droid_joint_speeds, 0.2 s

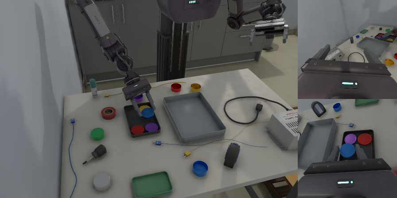R joints 54 97 -109 118 15 -11 -91, 426 -382 50, 76 16 -63, 5 -98 -19, 51. L joints -17 24 22 138 -60 -8 -150, 444 139 266, 69 -69 -22, -72 -62 -29, 110. Torso joints 740. Base. Camera 1104 -640 686, -73 29 -62, 37 93 -1

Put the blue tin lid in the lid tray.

[0.05, -0.06, 0.11, -0.12, -0.38, 0.12, 0.22, 0.58, 0.00, 0.00, 0.00, 0.00, 0.00, 0.00, 0.00, 0.00, 0.000, 0.000, 0.000, 0.00]
